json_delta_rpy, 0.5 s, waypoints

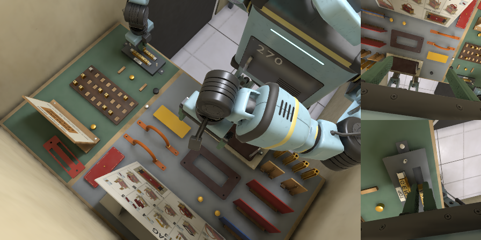R 192 -504 53, -9 1 -100, -100 2 9, 10. L 459 -60 399, 0 0 -100, 0 -100 0, 110. Base. Camera 729 6 1115, -33 -16 -93, -62 78 9

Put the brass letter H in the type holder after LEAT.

{"right": {"position": {"x": 0.0, "y": 0.0, "z": -6.0}, "rotation": {"roll": -0.3, "pitch": -0.7, "yaw": 0.0}, "grip": 0.00}, "left": {"position": {"x": 0.4, "y": 0.1, "z": 0.0}}, "base": {"forward": -0.5, "left": -0.3, "turn_left": 0.0}}
